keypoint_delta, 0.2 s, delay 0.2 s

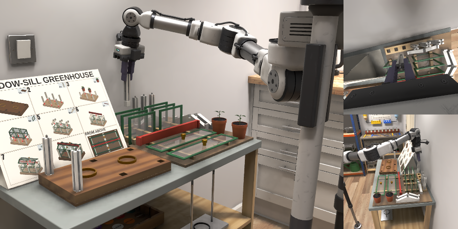R -166 222 1437, -13 98 12, 67 0 74, 17. Base. Camera 446, 0 25 97, 100 -1 0

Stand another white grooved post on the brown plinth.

R508473400513500513491500487 B500500500
